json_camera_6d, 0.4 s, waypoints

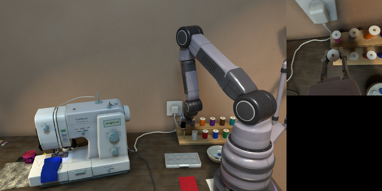R 197 140 1141, -7 49 87, 99 -9 13, 24. Camera 652, -4 -93 -36
{"arm": {"position": [0.197, 0.140, 1.141], "rotation": [-0.147, -0.869, 0.472, 0.987, -0.094, 0.134], "gripper": 0.024}}

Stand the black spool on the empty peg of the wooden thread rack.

{"arm": {"position": [0.197, 0.147, 1.144], "rotation": [-0.141, -0.869, 0.474, 0.988, -0.091, 0.129], "gripper": 0.000}}
